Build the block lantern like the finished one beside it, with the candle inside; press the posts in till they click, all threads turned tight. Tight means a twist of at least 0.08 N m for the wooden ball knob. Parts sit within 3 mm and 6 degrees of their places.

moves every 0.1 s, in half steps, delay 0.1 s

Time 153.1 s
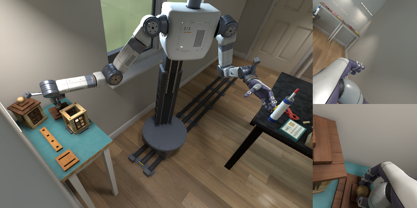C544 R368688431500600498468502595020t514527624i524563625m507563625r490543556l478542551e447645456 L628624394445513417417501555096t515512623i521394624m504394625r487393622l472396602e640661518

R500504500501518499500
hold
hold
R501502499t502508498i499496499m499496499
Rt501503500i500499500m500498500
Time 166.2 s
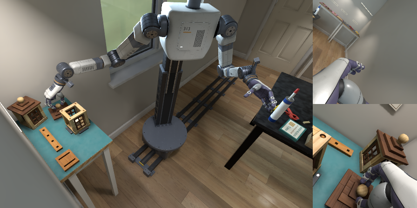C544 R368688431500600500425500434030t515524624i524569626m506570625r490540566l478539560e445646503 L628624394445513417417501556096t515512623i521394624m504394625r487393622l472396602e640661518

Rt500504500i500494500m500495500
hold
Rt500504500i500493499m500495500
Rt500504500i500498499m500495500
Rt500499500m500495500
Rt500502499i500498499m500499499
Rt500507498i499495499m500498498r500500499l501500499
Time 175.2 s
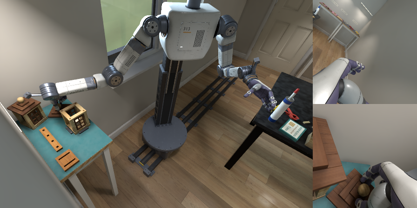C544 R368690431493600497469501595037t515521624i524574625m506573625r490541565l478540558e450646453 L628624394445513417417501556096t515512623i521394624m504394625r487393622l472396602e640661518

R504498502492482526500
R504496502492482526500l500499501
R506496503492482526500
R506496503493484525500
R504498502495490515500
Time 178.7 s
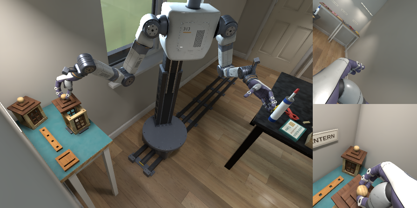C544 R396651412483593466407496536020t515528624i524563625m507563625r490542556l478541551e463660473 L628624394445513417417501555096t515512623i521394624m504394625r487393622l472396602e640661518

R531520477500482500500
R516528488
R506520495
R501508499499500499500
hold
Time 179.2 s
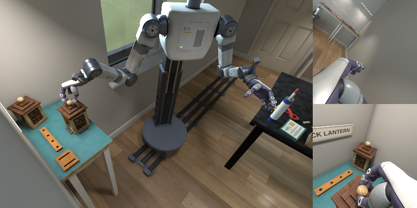C544 R402656407487593465403496525020t515528624i524563625m506563625r490543556l478542551e467662476 L628624394445513417417501555096t515512623i521394624m504394625r487393622l472396602e640661518

hold
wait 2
R500498500
R500496500
hold
hold
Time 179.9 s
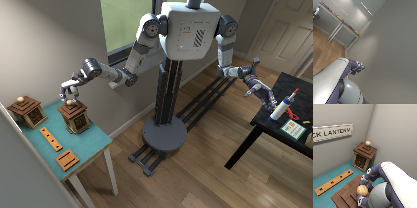C544 R402655407488593464403497525020t515528624i524563625m506563625r490543556l478542551e467662475 L628624394445513417417501556096t515512623i521394624m504394625r487393622l472396602e640661518

hold
R500504500500506503500
R501506501498510504500
R501508501498510504500
R501504501
R500504500
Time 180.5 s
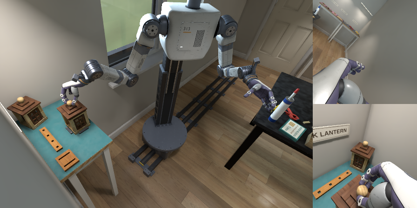C544 R402657407484592464405495531020t515528624i524563625m506563625r490543556l478542551e469662475 L628624394445513417417501556096t515512623i521394624m504394625r487393622l472396602e640661518

R500506500
R500508500
R501508501
R501508501
R500508500
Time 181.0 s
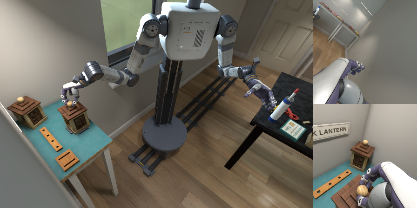C544 R402658407484592464405495531020t515528624i524563625m506563625r490543556l478542551e469663476 L628624394445513417417501556096t515512623i521394624m504394625r487393622l472396602e640661518

hold
Rt504521494i498487496
hold
hold
hold
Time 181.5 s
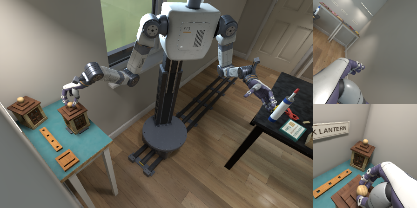C544 R402659407483592464405495531020t515528624i524563626m506563625r490543556l478542551e470663476 L628624394445513417417501556096t515512623i521394624m504394625r487393622l472396602e640661518

hold
Rt503517495i498489496m500494497
Rt501506499i499496499m500498499
Rt500499500i500501500m500501500
Rt500497500i500503500m500503500
Rt500496500i500505500m500505500
Rt500486499i500517499m500516500r500500503l500500502
Rt500489500i499514500m500513501r500498506l501498505
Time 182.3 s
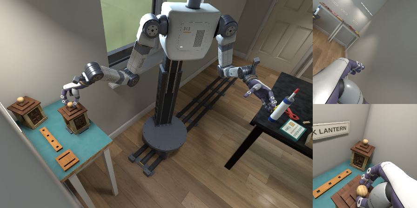C544 R402659407483592464405495531026t515525624i524566626m506566625r490543556l478542551e470663476 L628624394445513417417501556096t515512623i521394624m504394625r487393622l472396602e640661518

Rm500509500r500499504l500499503
Ri499502500r500498505l501498505
Rr500499504
R500498500r500498503l501499504
R500484500t500501500r500500502
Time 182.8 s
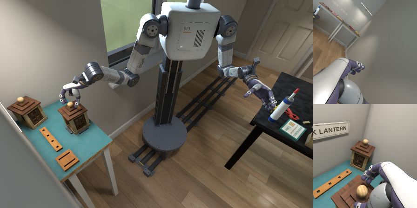C544 R402659407483592464405495531051t515514624i523580626m506579625r490541563l479539557e470663476 L628624394445513417417501556096t515512623i521394624m504394625r487393622l472396602e640661518

R500466500r500500502
R501454501e475490485
R504450507500496500500e474488489
R512454525500486500500e484494512
R519462545500476500500e495500539
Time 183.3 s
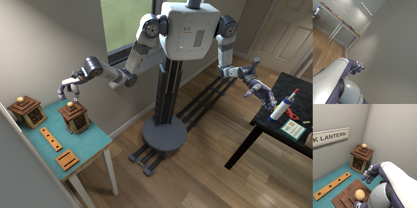C544 R402651408484592464405495530050t515514624i523580625m506579625r490541566l479539559e466661474 L628624394445513417417501556096t515512623i521394624m504394625r487393622l472396602e640661518

R528468564500466500500e503504560
R532466571500462500500e505504565
R531470567500464500500
R523476552500472500500
R514488530501484499500
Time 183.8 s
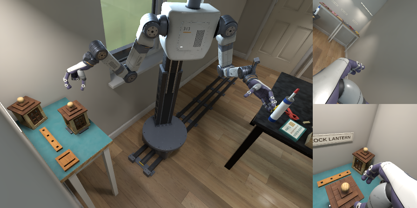C544 R409642422493592461400494504050t515514624i523580625m506579625r490541566l479539559e466662486 L628624394445513418417501556096t515512623i521394624m504394625r487393622l472396602e640661518

R505494512
R500500500500498500500
R499500499
hold
hold
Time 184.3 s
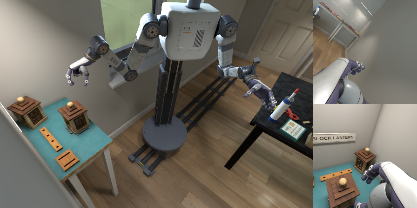C544 R411640426497592461400495496050t515514624i523580625m506579625r490541566l479539559e467662490 L628624394445513418417501556096t515512623i521394624m504394625r487393622l472396602e640661518

hold
hold
hold
hold
hold
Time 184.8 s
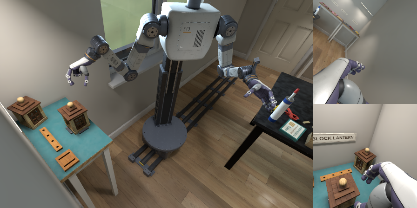C544 R411640426497592461400495496050t515514624i523580625m506579625r490541566l479539559e467662490 L628624394445513417417501556096t515512623i521394624m504394625r487393622l472396602e640661518

hold
hold
hold
hold
hold
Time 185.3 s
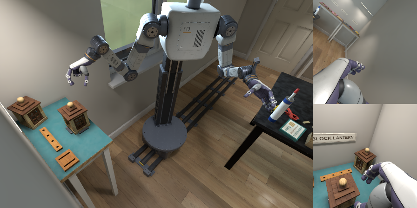C544 R411640426497592461400495496050t515514624i523580625m506579625r490541566l479539559e467662490 L628624394445513417417501556096t515512623i521394624m504394625r487393622l472396602e640661518

done
